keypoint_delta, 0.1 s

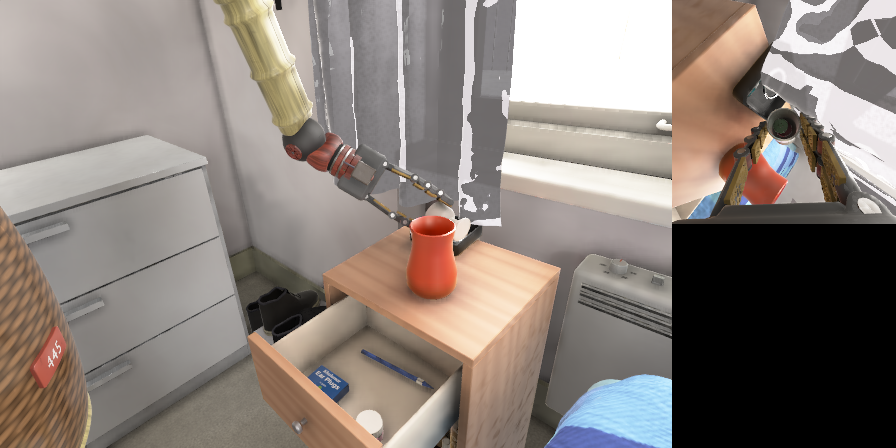R 148 334 657, 82 50 -29, 57 -77 29, 51. Camera 1011, -4 46 89, 100 9 0

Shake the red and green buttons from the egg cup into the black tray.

R497516504519469490501484499
